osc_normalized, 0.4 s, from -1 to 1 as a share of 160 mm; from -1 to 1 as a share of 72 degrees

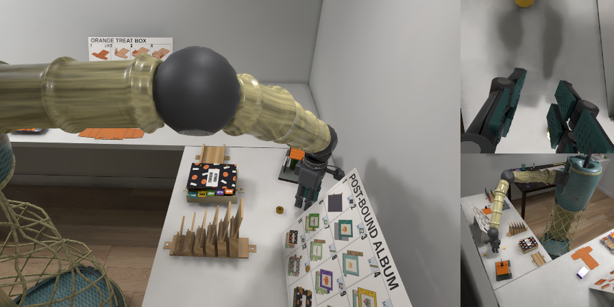R 783 -612 900, 0 0 -100, -97 -23 0, 37. Base. Camera 178 -928 1603, 52 58 -63, 73 -68 -1

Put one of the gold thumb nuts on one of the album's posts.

[-0.156, 0.142, 0.029, 0.000, 0.007, 0.000, 0.34, 0.000, 0.000, 0.000]
